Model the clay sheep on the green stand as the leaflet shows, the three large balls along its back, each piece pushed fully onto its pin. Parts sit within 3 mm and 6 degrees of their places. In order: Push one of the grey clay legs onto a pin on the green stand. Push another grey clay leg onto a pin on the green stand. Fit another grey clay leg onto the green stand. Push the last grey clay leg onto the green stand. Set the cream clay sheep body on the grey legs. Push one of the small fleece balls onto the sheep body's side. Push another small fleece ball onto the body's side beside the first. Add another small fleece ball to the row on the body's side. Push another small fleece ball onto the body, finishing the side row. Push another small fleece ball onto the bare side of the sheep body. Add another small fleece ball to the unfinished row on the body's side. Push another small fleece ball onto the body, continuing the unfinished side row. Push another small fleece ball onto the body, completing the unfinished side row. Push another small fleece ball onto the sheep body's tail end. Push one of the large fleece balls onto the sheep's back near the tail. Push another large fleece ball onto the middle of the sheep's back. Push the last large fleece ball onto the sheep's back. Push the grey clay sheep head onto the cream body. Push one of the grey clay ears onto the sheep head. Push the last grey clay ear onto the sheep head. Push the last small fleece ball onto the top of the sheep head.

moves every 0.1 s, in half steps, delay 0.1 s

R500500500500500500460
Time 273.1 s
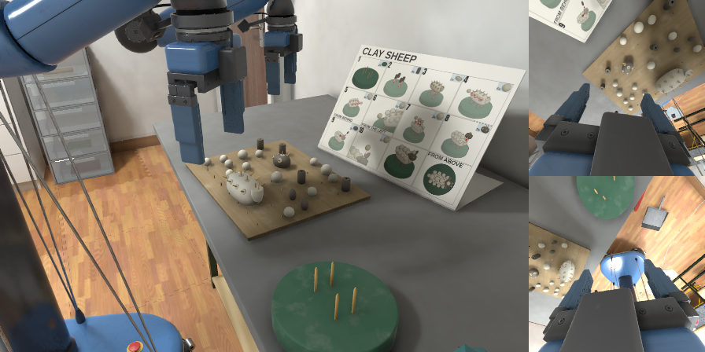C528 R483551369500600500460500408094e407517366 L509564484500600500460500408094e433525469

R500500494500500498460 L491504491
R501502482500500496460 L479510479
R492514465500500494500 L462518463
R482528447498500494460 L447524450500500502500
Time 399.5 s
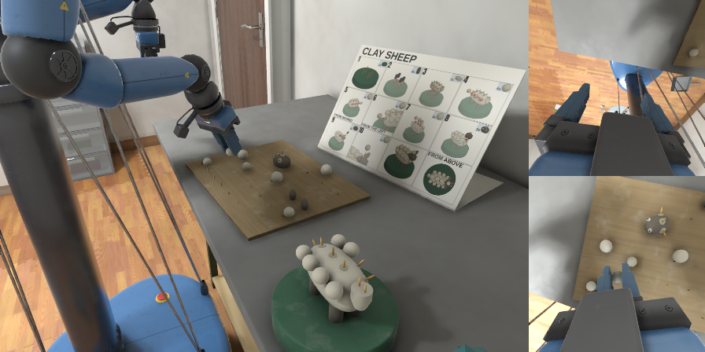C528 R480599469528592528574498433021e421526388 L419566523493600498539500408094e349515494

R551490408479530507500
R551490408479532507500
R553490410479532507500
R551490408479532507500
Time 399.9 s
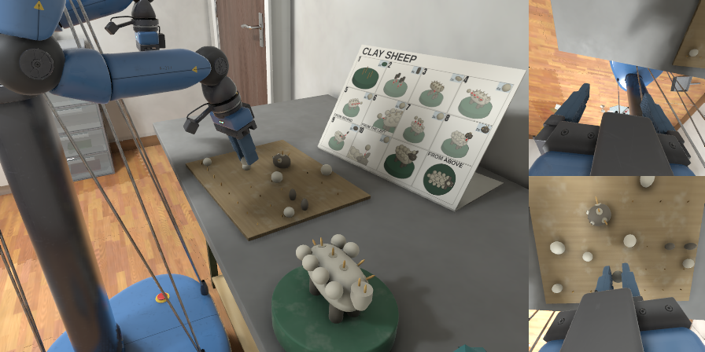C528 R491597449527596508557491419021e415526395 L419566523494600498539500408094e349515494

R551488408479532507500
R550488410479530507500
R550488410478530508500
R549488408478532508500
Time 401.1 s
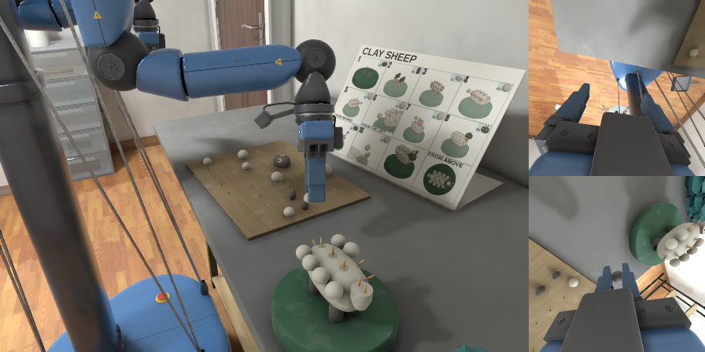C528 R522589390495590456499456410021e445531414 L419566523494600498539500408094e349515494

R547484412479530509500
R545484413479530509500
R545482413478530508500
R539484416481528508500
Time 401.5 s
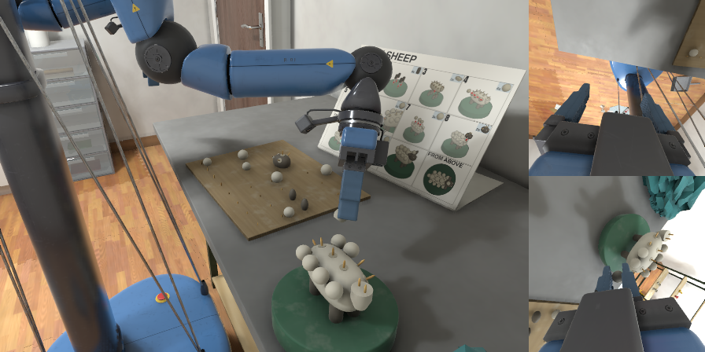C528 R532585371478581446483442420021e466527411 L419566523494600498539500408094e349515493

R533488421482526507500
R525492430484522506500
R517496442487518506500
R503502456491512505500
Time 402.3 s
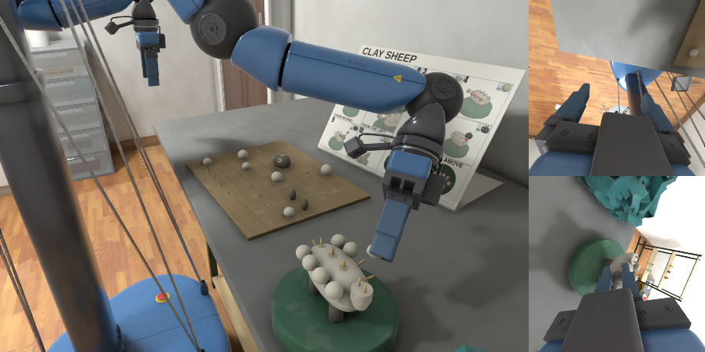C528 R536585351461572442471431434021e485517403 L419566523493600498539500408094e349515494

hold
hold
hold
R497502500498500501500
R493506501
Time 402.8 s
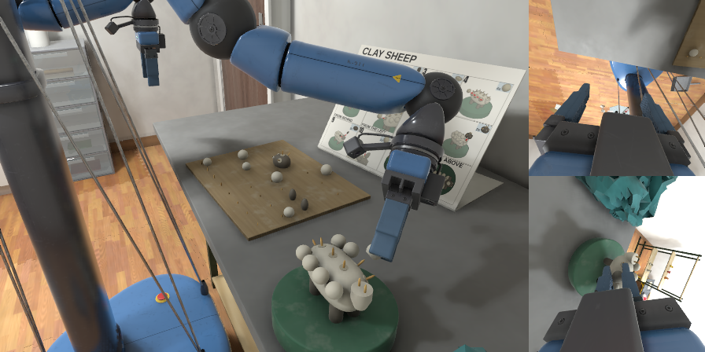C528 R536585351461572442471431434021e485517403 L419566523493600498539500408094e349515494

R489508499
R487508497
R489508496
R489508496
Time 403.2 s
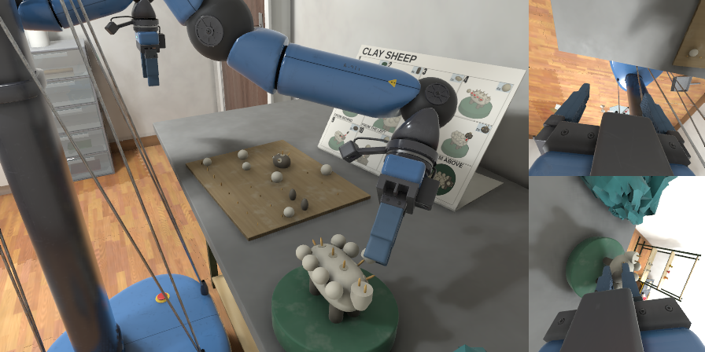C528 R534587351461571442472430434021e484518403 L419566523493600498539500408094e349515494

R489506496
R492506496
hold
hold
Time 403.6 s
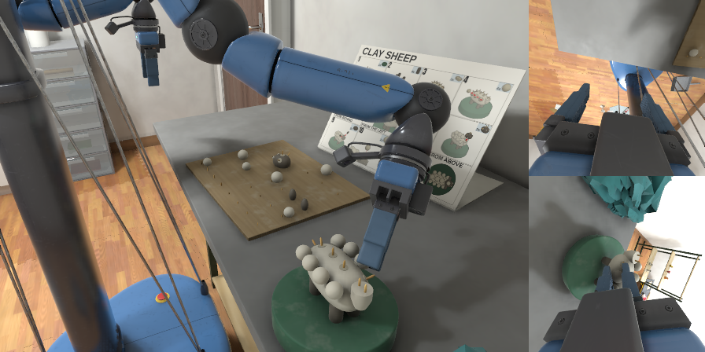C528 R532588350461571442472430434021e482519403 L419566523493600498539500408094e349515494

R498500501500498500510
R498500501500500500507
R499500498
hold
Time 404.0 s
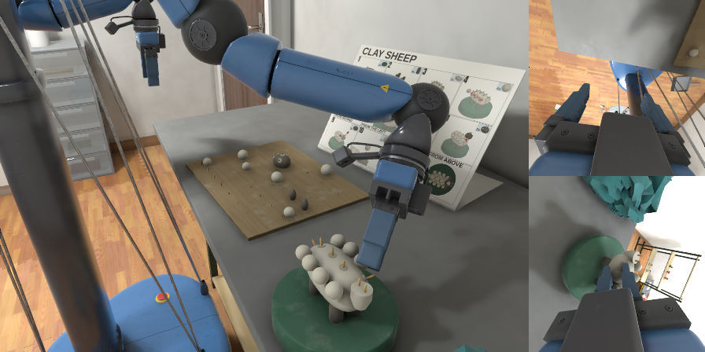C528 R532588350461571442472430434022e482519403 L419566523493600498539500408094e349515494

hold
hold
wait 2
R514488507500498500504
R527480517503496500500
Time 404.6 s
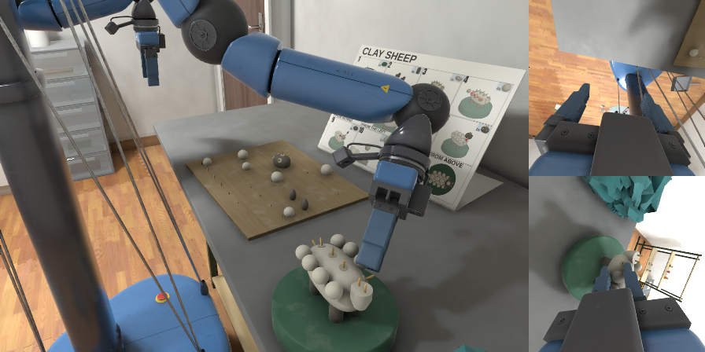C528 R532588350461571442472430434028e483519403 L419566523493600498539500408094e349515494

R523480531508488501500
R507486543513478500500
R492492550516472500500
R482496554517470502500
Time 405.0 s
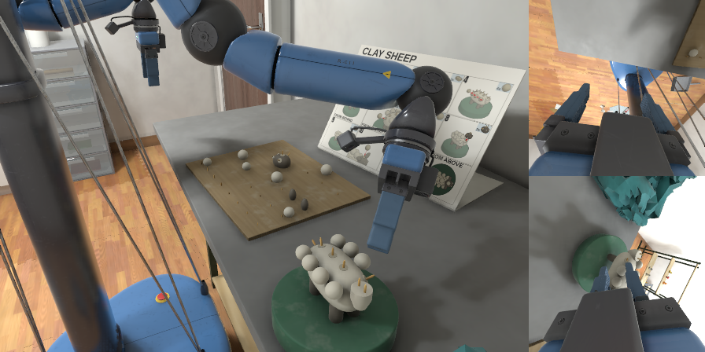C528 R536584358468575443480435426032e476523407 L419567523493600498539500408094e349515494

R476500553518470503500
R476504553518470503500
R476508553520470502500
R475510552520468502500
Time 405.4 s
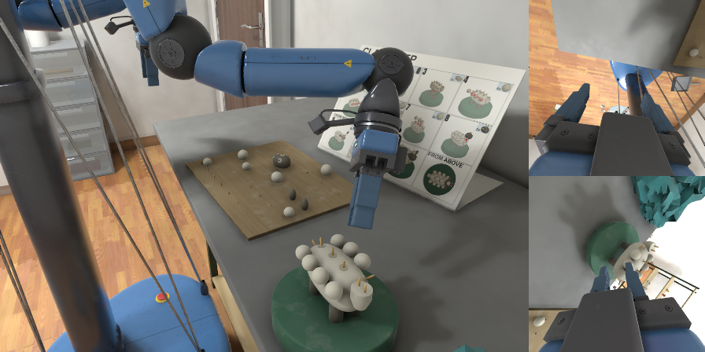C528 R531584370480583447500446416032e462528411 L418566523493600498539500408094e349515494

R472510551518470500500
R472508554518470500500
R472508554518470503500
R471510553518470503500
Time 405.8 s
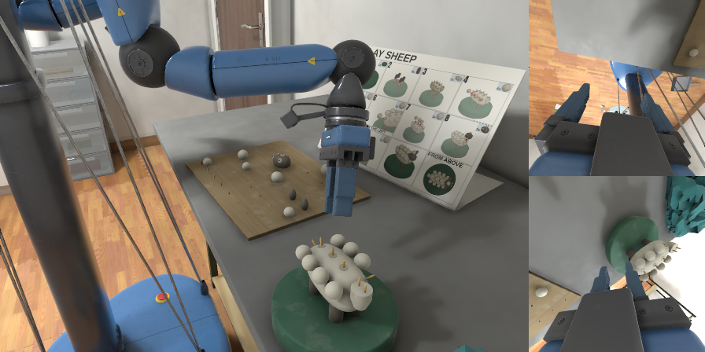C528 R525586382491590456521459411032e450530413 L419566523493600498539500408094e349515494

R471510553520468502500
R472510554520468502500
R471508555518470500500
R468508555518470500500
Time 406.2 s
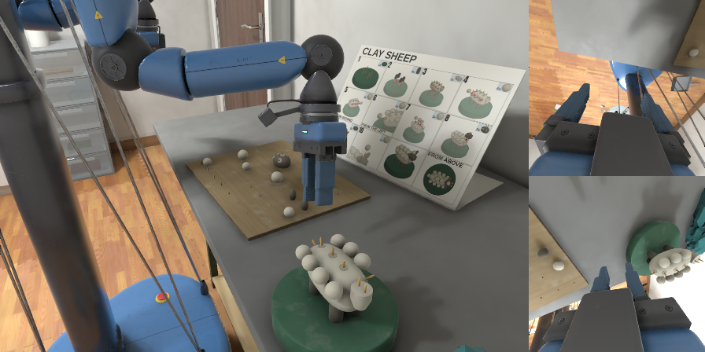C528 R519589394498595468543472414032e438531414 L419566523493600498539500408094e349515494

R468508555520470502500
R468508555520470502500
R469508557520468502500
R469506557518468503500
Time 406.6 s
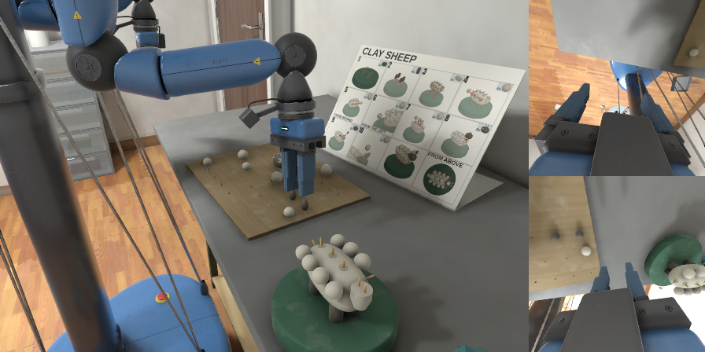C528 R511590407503598482563484424032e429531414 L419566523493600498539500408094e349515494

R468506555518470503500
R466506556520470502500
R466506556520470502500
R465506555520468502500
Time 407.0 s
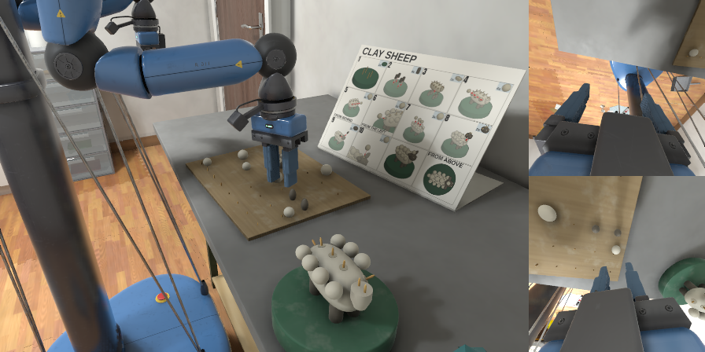C528 R504592419504600497580495440032e422530412 L419566523493600498539500408094e349515494

R465506555520468502500
R465506555518470500500
R462506555518470500500
R462504555520468502500
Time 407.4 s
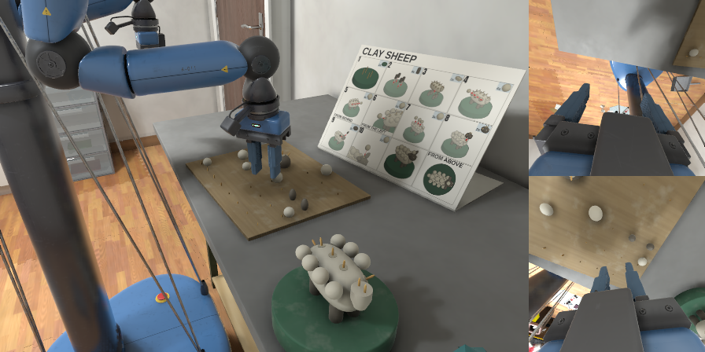C528 R496593431502599512592503460032e416528410 L419566523493600498539500408094e349515494

R461504553520468502500
R462504555520470502500
R461504553520470502500
R462504552520468502500
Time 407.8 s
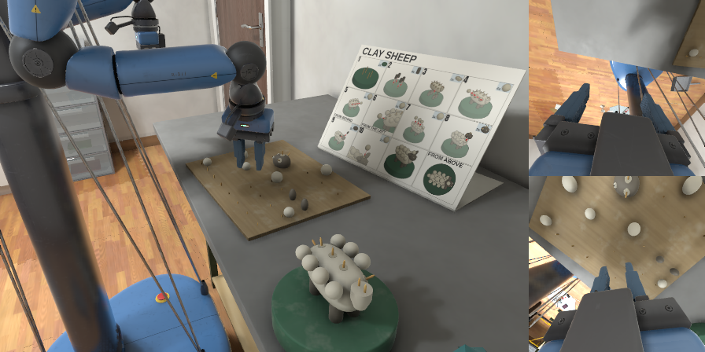C528 R488594443496596526598508484032e413527407 L419566523493600498539500408094e349515494

R461502553520468502500
R461502553518470503500
R460504552518470503500
R460504552520468502500
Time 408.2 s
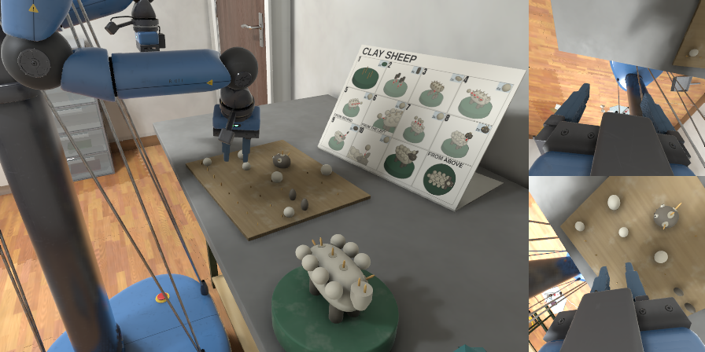C528 R479595455487592537599510509032e414527404 L419566523493600498539500408094e349515494

R460502552520468502500
R460502552518470500500
R460502552518470500500
R461504550520468502500
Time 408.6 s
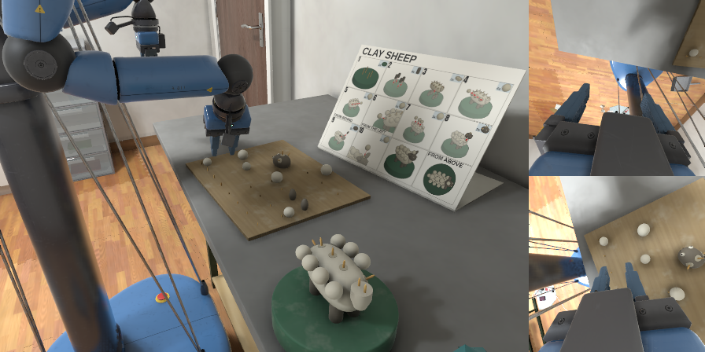C528 R470596467476586545594508534032e416527401 L419566523493600498539500408094e349515494

R463504549518470503500
R464504545517472502500
R469508538514476501500
R474514532511480501500
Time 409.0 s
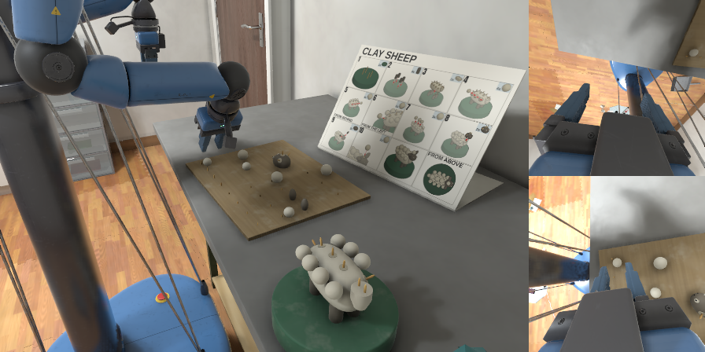C528 R461597477465579549583503555032e422529401 L419566523493600498539500408094e349515494

R482520522508486501500
R489522512506492501500
R495514504
hold
